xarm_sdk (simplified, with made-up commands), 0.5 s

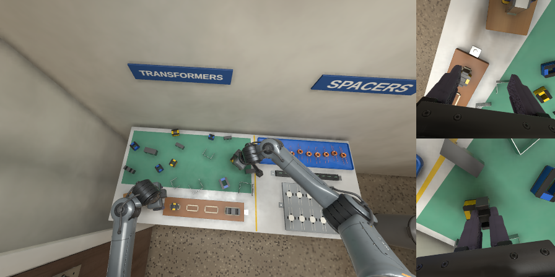R 429 -149 861, 10 12 -99, -77 64 0, 18. L 254 215 898, -4 2 -100, 98 20 -3, 78. Base. Head 0 69. Camera 216 0 1733, 36 0 -93, 0 -100 0
right.set_servo_cartesian([429.2, -149.2, 860.8, -179.8, 9.1, -130.0])
right.set_gripper_position(159)
left.set_servo_cartesian([254.0, 214.9, 897.8, -178.2, -1.3, 101.5])
left.set_gripper_position(705)
base.move(0.0, 0.0, 0.0)
head.move(0.0, 68.8)

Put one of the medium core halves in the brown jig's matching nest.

right.set_servo_cartesian([333.0, -47.4, 867.3, -179.7, 9.0, -115.3])
right.set_gripper_position(105)
left.set_servo_cartesian([313.4, 295.6, 910.4, -177.5, -4.2, 120.1])
base.move(-0.2, 0.0, 0.0)
